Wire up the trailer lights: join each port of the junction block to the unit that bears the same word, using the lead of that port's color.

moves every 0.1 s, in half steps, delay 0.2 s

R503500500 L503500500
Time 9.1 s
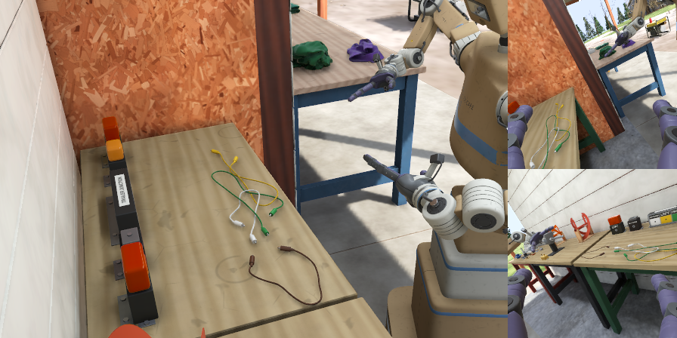C528 R584649651447507415425543550126t500426646i500574647e655602726 L571643515485507599591540511126t500575646i500426647e641645448

R503500500
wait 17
R503494500 L501494501
R503482500e507488501 L503480500e493494504
R503466500e513476504 L503464500e490484507
R501450501e516466504 L503452500e489472508
R501442501e516456501 L503442500e489466506
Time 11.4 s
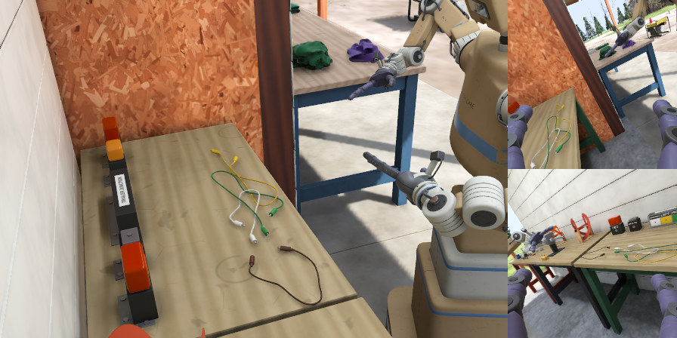C528 R584647651447507415425543550126t500426646i500574647e656600726 L571641515485507599591540511126t500575646i500426647e640645448

R503446500e513458501 L503446500e492464506
R503454500e511464503 L503454500e493464504
R503456500e510466501 L501456501e494462503
R503456500e508466503 L501456501e494462503
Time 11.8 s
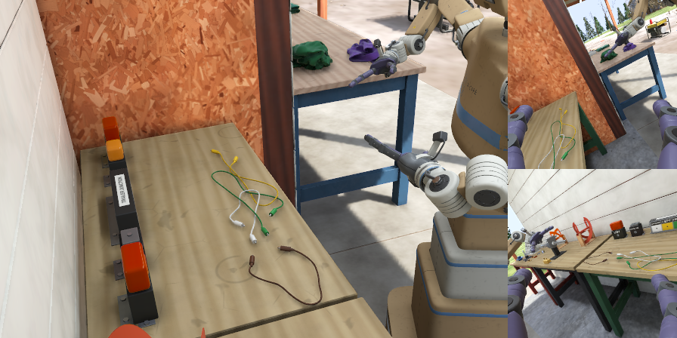C528 R584636651447507415425543550126t500426646i500574647e659592726 L571630515485507599591540511126t500575646i500426647e638638449

R503456500e507464501 L503456500e494462503
R501458501e507466501 L503458500e494464506
R501470501e504476504 L503470500e497466506
Re504488504 L501484501e497480506
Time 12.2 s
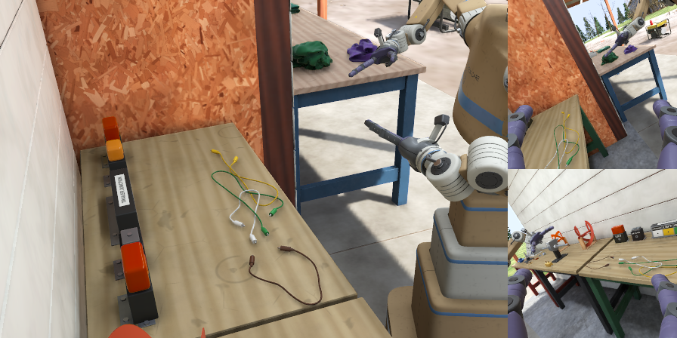C528 R584627651447507415425543550126t500426646i500574647e661585727 L571621515485507599591540511126t500575646i500426647e637631450

R503496500 Le497496503
hold
hold
hold
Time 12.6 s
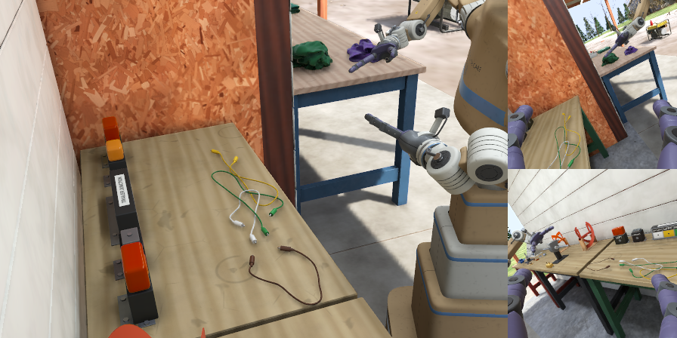C528 R584625651447507415425543550126t500426646i500574647e662582727 L571619515485507599591540511126t500575646i500426647e636627451

hold
hold
L500502506
L500508514497502500500
L497512523496504501500
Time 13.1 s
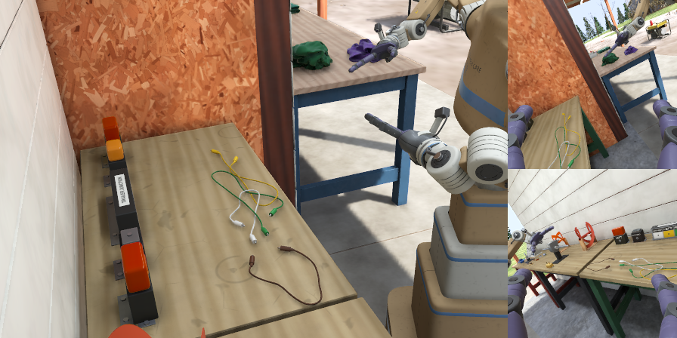C528 R584624651447507415425543550126t500426646i500574647e662582727 L571618515485507599591540511126t500575646i500426647e636627451

L496516530496506501500e479506507
L496520538494508500500e472510511
L497524545493508501500e470510513
L496528552489510503500e466508514
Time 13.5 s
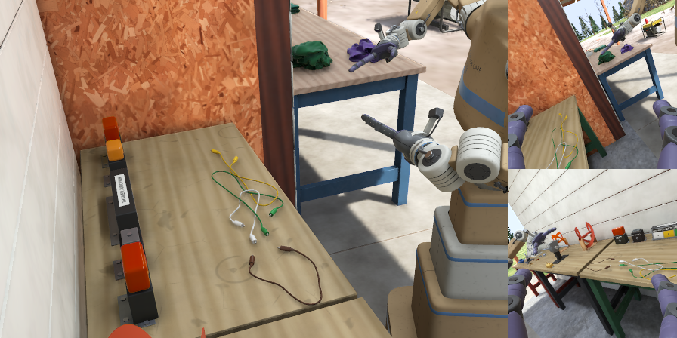C528 R584624651447507415425543550126t500426646i500574647e662582727 L570621521489509599591540507126t500575646i500426647e634627452

L497532562487512504500
L499534566484514504500
L504536569483516506500
L507538572480516508500e451496521
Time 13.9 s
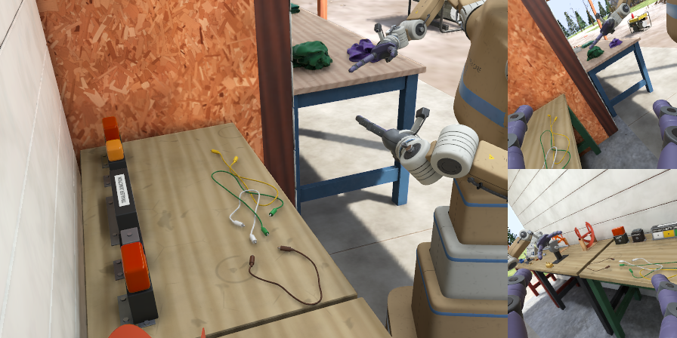C528 R584624651447507415425543550126t500426646i500574647e662582727 L569628532497517599591542496126t500575646i500426647e626629455

L511542574477518511500e446490523
L514544571475520514500e443482523
L517546568470522516500e441476525
L518550561467522518500e441470525
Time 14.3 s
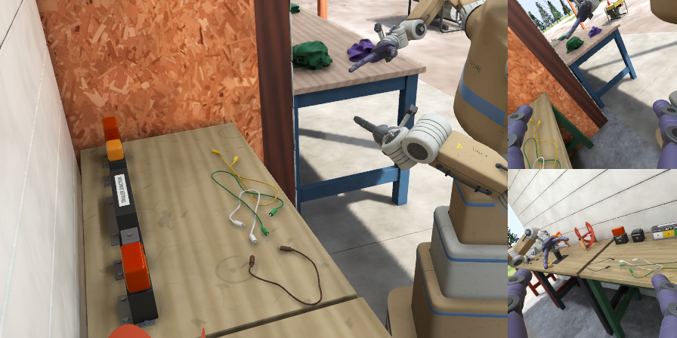C528 R584624651447507415425543550126t500426646i500574647e662582727 L571637547508531595586546478126t500575646i500426647e616629459

L518554549465522521500e441462525
L518558535463522523500e445456524
L516558524460522525500e446450525
L510558507459520527500e452446525
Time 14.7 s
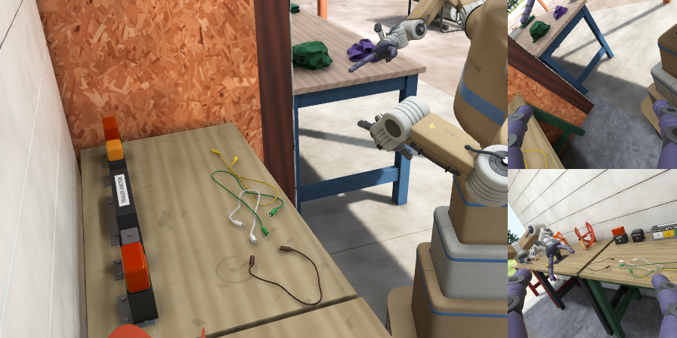C528 R584624651447507415425543550126t500426646i500574647e662582727 L574648559516553583574549454126t500575646i500426647e604623464

R503500500 L504558490456518530500e456438524
L496556473456518530500e462436524
L487552459455516531500e467430521
L480544446456514530500e473432521
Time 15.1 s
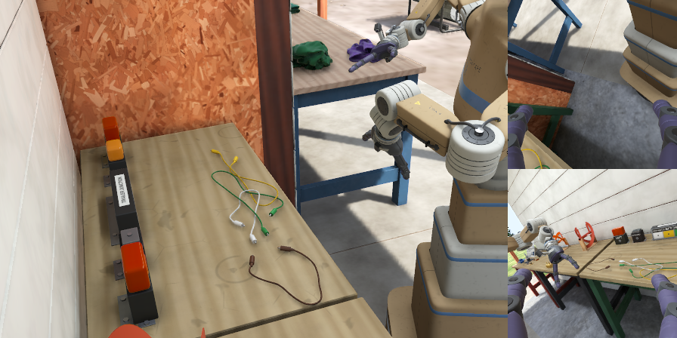C528 R584624651447507415425543550126t500426646i500574647e662582727 L575661559514577562557545431126t500575646i500426647e594612469

L475538432456512530500e482428516
L470528425458510528500e487434516
L467520419459508527500e492434511
L465508419463506525500e497438511
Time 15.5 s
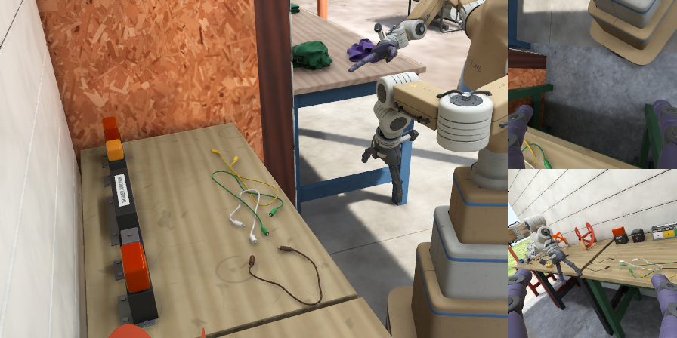C528 R584625651447507415425543550126t500426646i500574647e662582727 L570670546500594535541532415126t500575646i500426647e589598473

L465500417465504524500e500440511
L469494421466504523500e501446510
L472492426470502518500e503452511
L475488432475500517500e506460508
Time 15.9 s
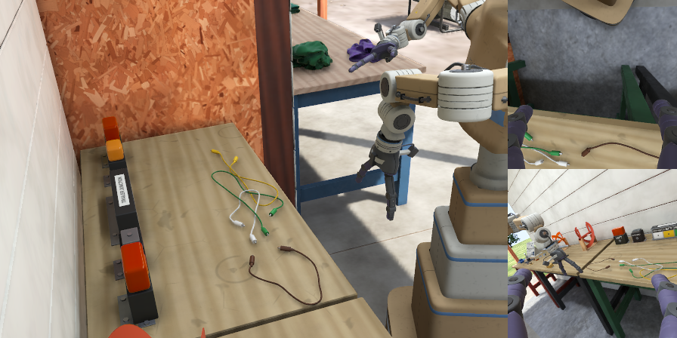C528 R584624651447507415425543550126t500426646i500574647e662582727 L562672529484598511533516407126t500575646i500426647e589586474

L480486443480500514500e507466504
L486488455483500511500e504474504
L490490465487500507500e503480506
L494494477490500504500
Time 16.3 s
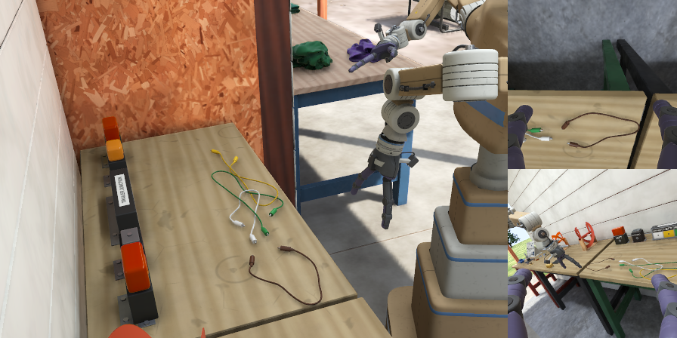C528 R584624651447507415425543550126t500426646i500574647e662582727 L557669516473596495531504405126t500575646i500426647e590577475

L499496490
hold
hold
hold
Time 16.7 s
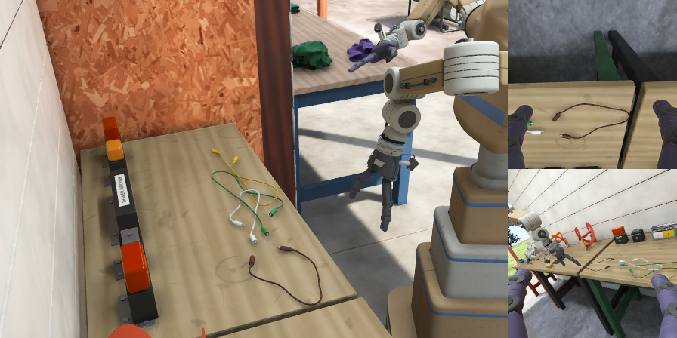C528 R584624651447507415425543550126t500426646i500574647e662582727 L555668512471595490531500405126t500575646i500426647e590575476

hold
hold
L503500500
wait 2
L503498500
hold
R500502503499502496500
R499508507494504489500e511512503
R497514511492508480500e514516503
R496520516486510472500e518524504
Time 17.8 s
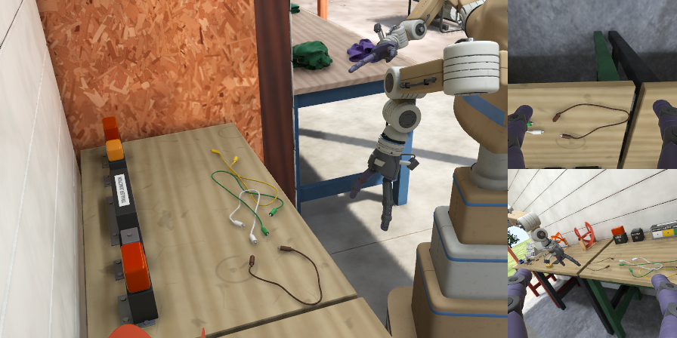C528 R584625651447507416426544550126t500426646i500574647e662582727 L555668512471595490531500405126t500575646i500426647e590575476

R494526517482512465500e521528504
R493532516479514459500e521538504
R493538510475514452500e516544504
R492542503469514446500e511548503
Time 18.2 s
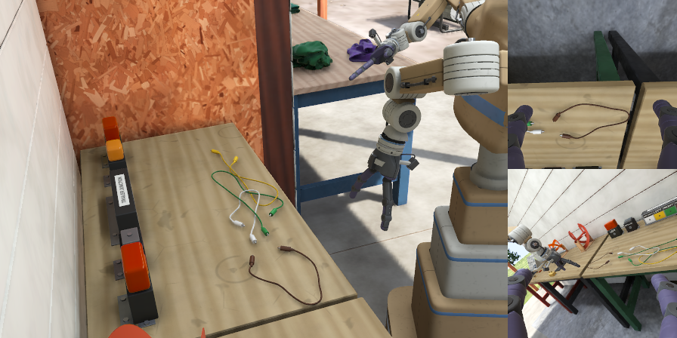C528 R582630655442510419442564549126t500426646i500574647e665586728 L555668512471595490531500405126t500575646i500426647e590575476

R492548494465512439500e506554500
R494552480462510436500
R494554466462506431500
R496554453463502426500e469558494
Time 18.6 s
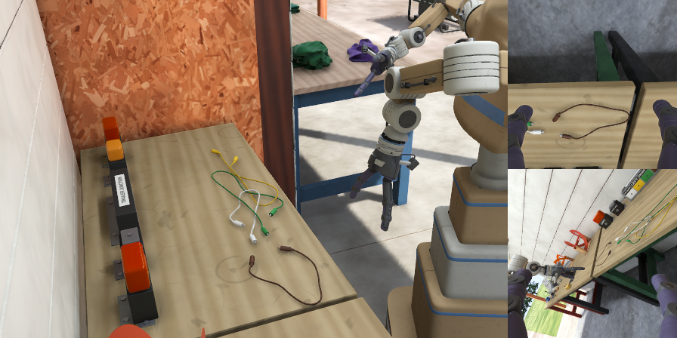C528 R580639655440515421477591535126t500426646i500574647e668596728 L555668512471595490531500405126t500575646i500426647e590575476

R497552441466500424500e456550493
R501554428472498421500e441546489
R508552424480494421500e432538486
R513550425489492421500e424526483
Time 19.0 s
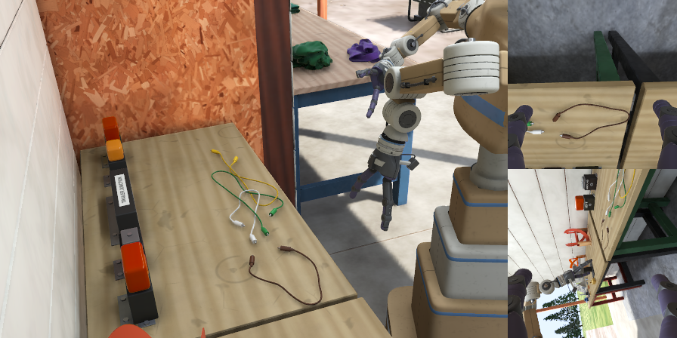C528 R579651644449523417528596510126t500426646i500574647e662609727 L555668512471595490531500405126t500575646i500426647e590575476

R517550432497494421500e415512480
R521550445510496425500e414494479
R523550460521498431500e412484475
R520548477530502436500e412468472
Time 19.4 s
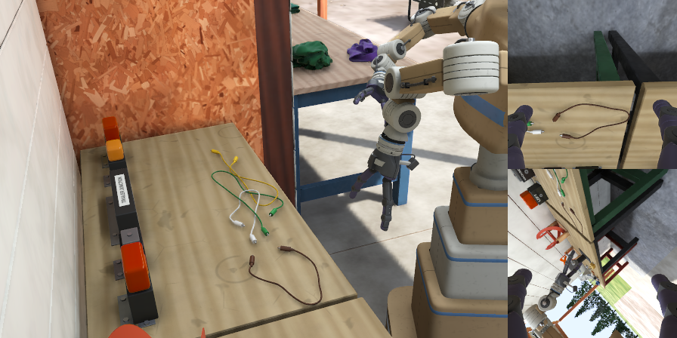C528 R582662630470540413574567505126t500426646i500574647e647615724 L555668512471595490531499405126t500575646i500426647e590575476

R514546500537508443500e421458472
R508540520541512453500e428450470
R503534534544516462500e436444470 L503500500
R497524545544520470500e450444473
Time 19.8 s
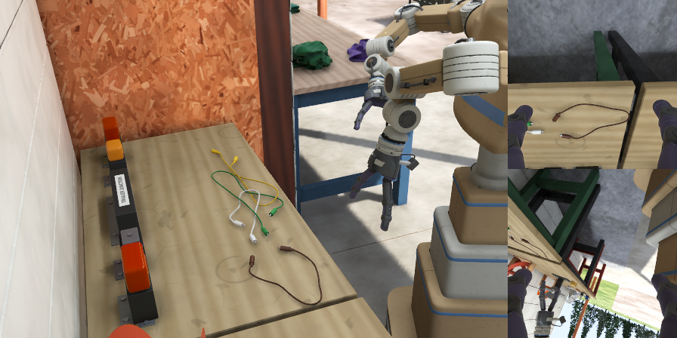C528 R586672626489562422594532512126t500426646i500574647e630609719 L555668512471595490531499405126t500575646i500426647e590575476

R494516551542520477500e459446473
R490510552538520482500e463454475
R489506548533518487500e472458477 Le500500500
R490502541527516493500e479464484
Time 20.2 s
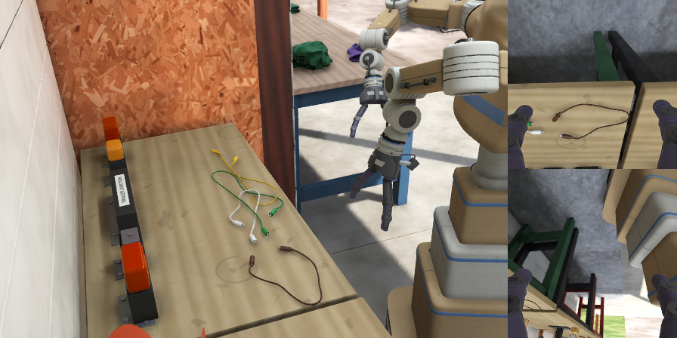C528 R585678637498585448600505504126t500426646i500574647e620598713 L555668512471595490531500405126t500575646i500426647e590575476

R493498530520510497500e484470484
R499500518511506497500
hold
hold
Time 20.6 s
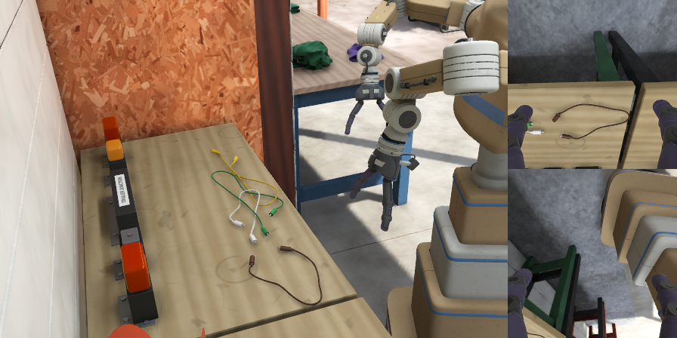C528 R583679645498593463600500494126t500426646i500574647e616591710 L555668512471595490531500405126t500575646i500426647e590574476

hold
hold
hold
R503498500
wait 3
R503516500t500512500i500488500 L503516500501500501500t500488500i500512500
R503532500 L503532500
R503540500t500510499i500490499 L501538499t500490499i500511499
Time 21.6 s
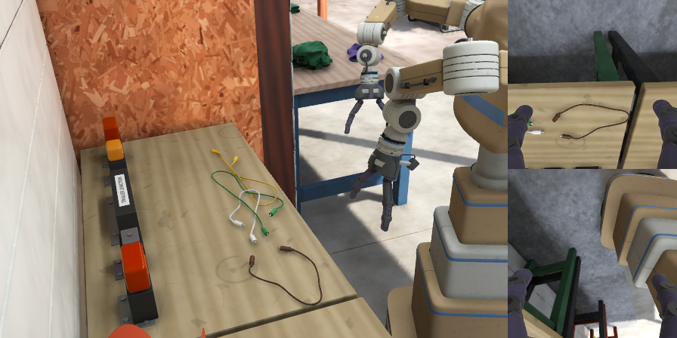C528 R583679646498593464600500494126t500426646i500574647e615590710 L555668512471595490531500405126t500575646i500426647e590574476

R501532499500500503500t500507499i500490499 L501530499t500493499i500510499
R503518500t500506500i500489500 L503516500t500494500i500512500
Rt500506500i500488500 L503506500t500494500i500512500
Rt500506500i500488498 Lt500494500i500513498
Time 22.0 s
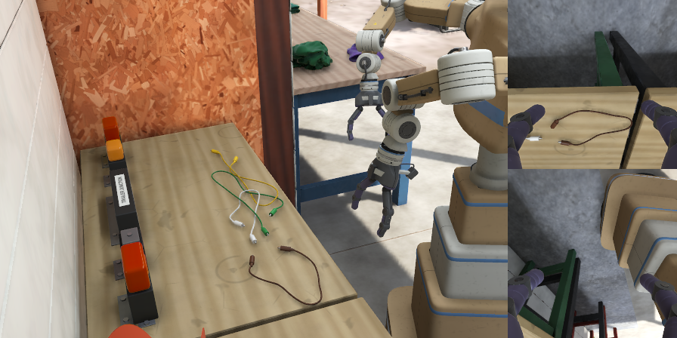C528 R583686645498593464600500494103t500440646i500559647e614594709 L555675512471595491531500405103t500560646i500441646e589579476

Rt500507500i500488494 Lt500493500i500512493
Rt500508500i500487488 Lt500492500i500513487
Rt500508499i500487486 Lt500492499i500512487
Rt500508496i500489490 Lt500492496i500511491 B502499504
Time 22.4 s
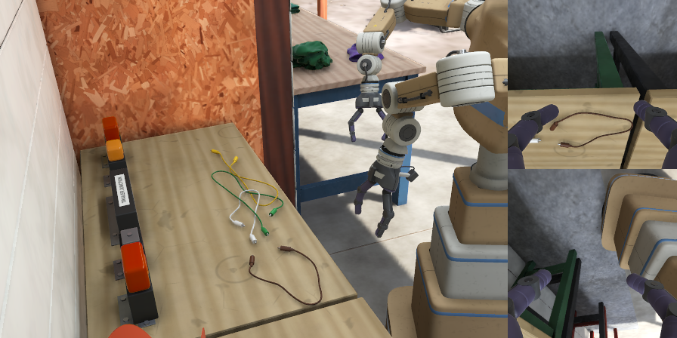C528 R583687646497593464600500494078t500448646i500543644e614595709 L555676512470595491531500405078t500552646i500458644e589579476

Rt500508492i500490495 Lt500492492i500510496 B507497510
Rt500509489i500494499 Lt500491489i500509499 B512495517
Rt500512488i500495500 Lt500488489i500505500 B518494524
Rt500510492i500495500 Lt500490492i500504500 B522492532
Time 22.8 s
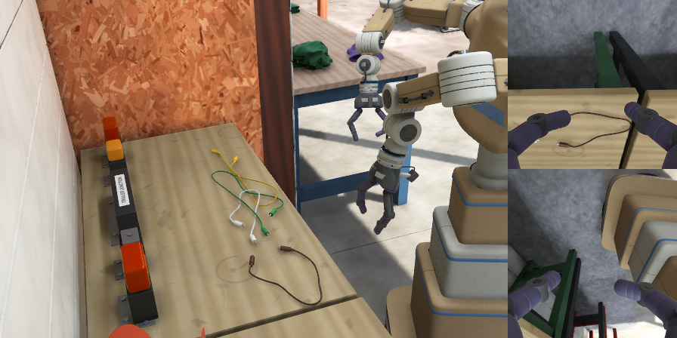C528 R582686645498593464600501495052t500459642i500528631e612595709 L555676511470595490532500405052t500541642i500473631e589579476

Rt500507496 Lt500493496 B527491538
Rt500505499 Lt500495499 B531489545
Rt500505500 Lt500495500 B536488551
Rt500504500 Lt500496500 B539487556
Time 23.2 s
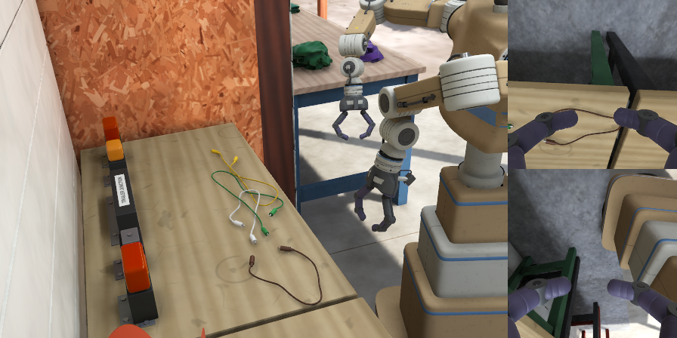C528 R569686642501593464600500503033t500472630i500522631e594595709 L554676506472595488540501409033t500528630i500479631e590579474

Rt500505499i500496498 Lt500495499i500504498 B542486560
Rt500503500i500499500 Lt500497500i500501500 B544485563
Rt500501499i500496498 Lt500499499i500504499 B548484567
Rt500498501i500501501 Lt500499500i500498501 B549484569
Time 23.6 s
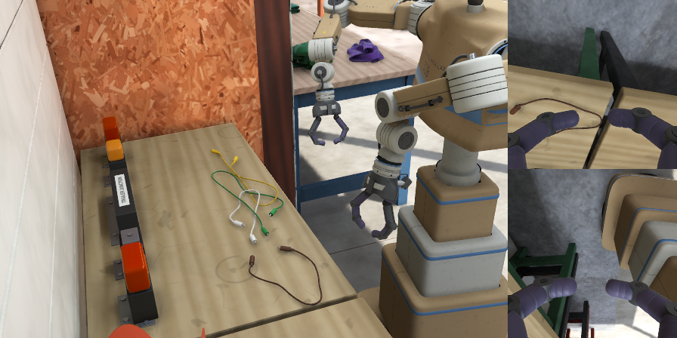C528 R546687634506593465598500519026t500478630i500520630e561595703 L552676497474595484554500416026t500523630i500480630e593579471

Rt500500501i500502501 B550484571
Lt500500501i500498501 B550484571
Rt500501500 B550484570
B548485569
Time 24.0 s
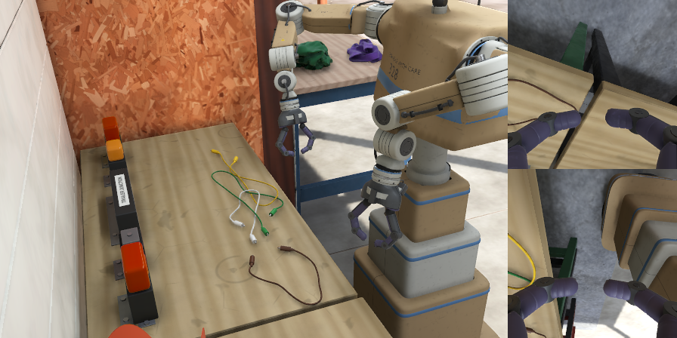C528 R519687619513593466593500537024t500478630i500519630e521595690 L552676486478595479569500428024t500521630i500481630e598579468

B547485567
B545485564
B543486560
B540487557
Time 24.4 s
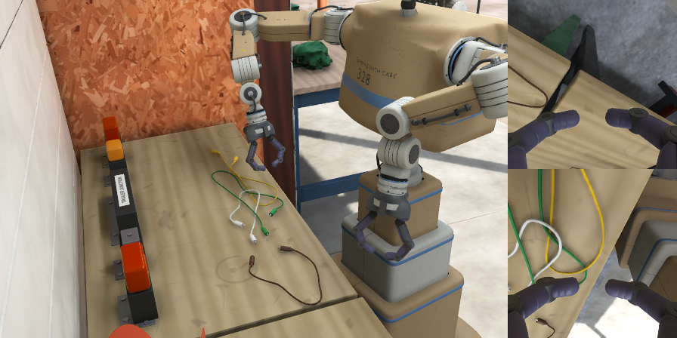C528 R496687598519593470583500555025t500479630i500520630e483595668 L554676474482595475582500443025t500521630i500480631e603579466

B536488552
B532489546
B528490540
B524491535
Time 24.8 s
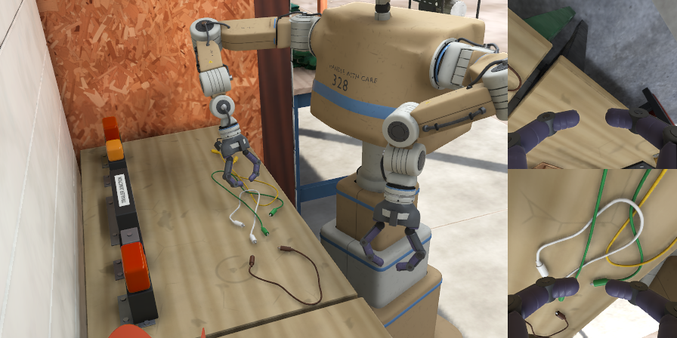C528 R480687577524593473573500568025t500479630i500520630e456595644 L558676465486595472590500457025t500521630i500480631e608579465

B519493527
B513495519
B508497512
hold
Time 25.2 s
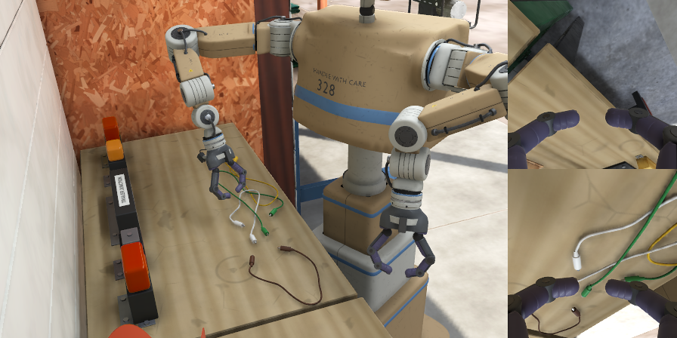C528 R473687564527593476566500575025t500479630i500520630e442595628 L561676460489595471594500466025t500521630i500480631e610579464

hold
hold
hold
R506518492500498500500
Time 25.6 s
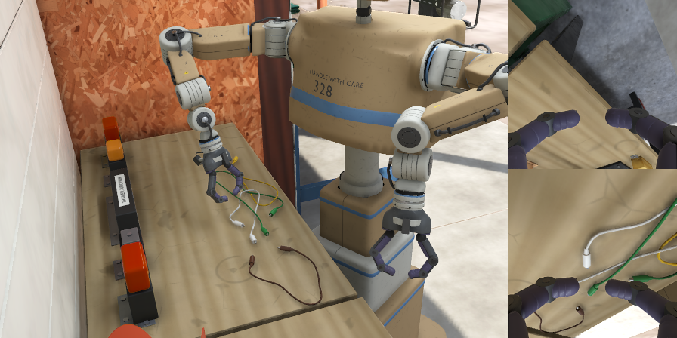C528 R471687561527593476565501576025t500479630i500520630e439595624 L562676459490595471595500468025t500521630i500480631e611579464

R513538482500496500500
R517552477500494500500
R516554479500494500500
R511554483
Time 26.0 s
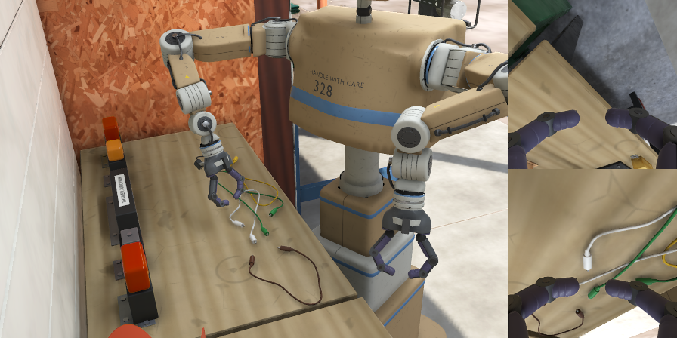C528 R472691559528593477564500577025t500479630i500520630e439597621 L562676459490595471595500468025t500521630i500480631e611579464

R508552489
R506540494
R503526500
R500512503
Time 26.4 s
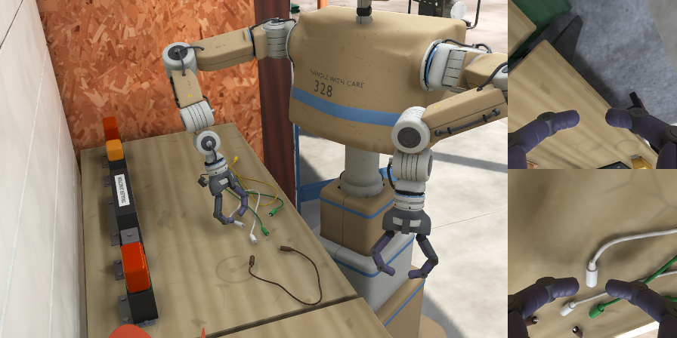C528 R475702555529593478561500579025t500479630i500520630e441605615 L562676459490595471595500468025t500521630i500480631e611579464

hold
R500502503
hold
Rt500504501i500496501
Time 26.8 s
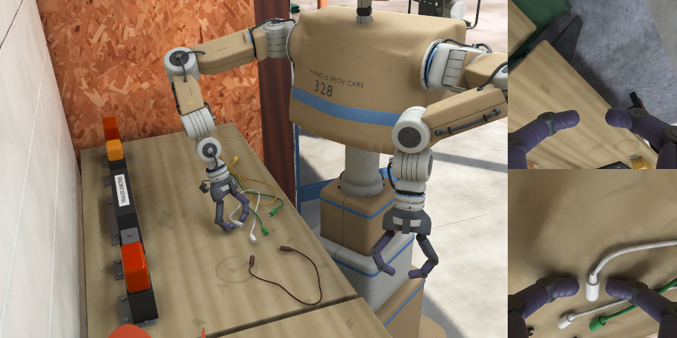C528 R475705555528593478561500579025t500479629i500520630e442607614 L562676459490595471595500468025t500521630i500480631e611579464

hold
Rt500504501i500496501
Rt500503500i500496500
Ri500496500
Rt500502501i500496501
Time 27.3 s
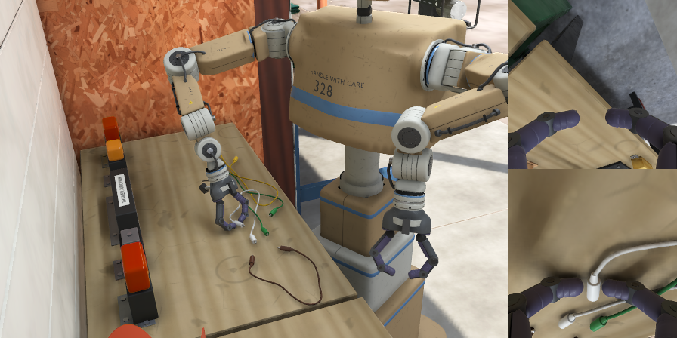C528 R475705555528593478562500579017t500483630i500517630e442607614 L562676459490595471595500468025t500521630i500480631e611579464

Rt500503501i500496501
Ri500496501
Rt500501499i500496498
Rt500507495i500486492
Rt500513490i500478484
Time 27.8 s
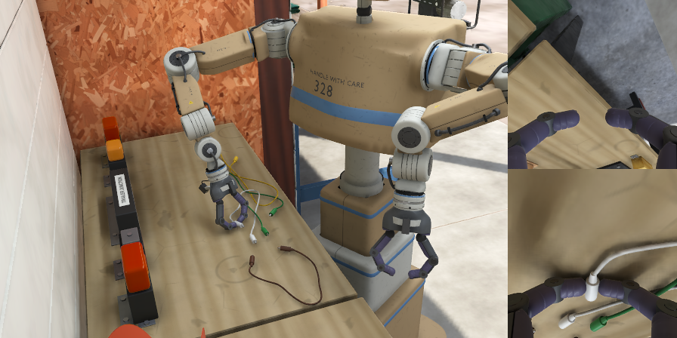C528 R475705555528593478562500579009t500487630i500513630e442607614 L562676459490595471595500468025t500521630i500480631e611579464

Rt500514490i500477483
Rt500516491i500476484
hold
hold
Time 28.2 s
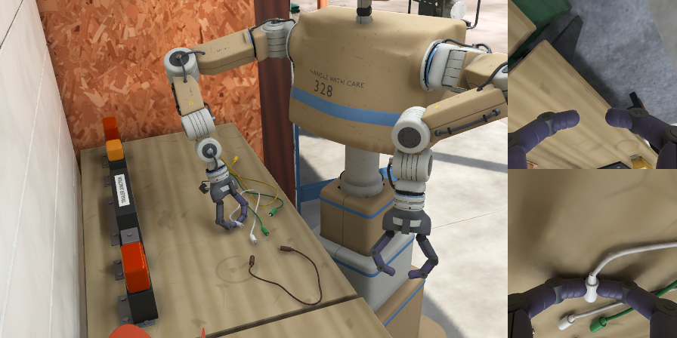C528 R475706555528593478562500579007t500487628i500511629e442607614 L562676459490595471595500468025t500521630i500480631e611579464

R503500503t500515490i500476483
R503498503
R500486503501502499500
R497474503503508500500
R493464504504520501500t500512492i500480487
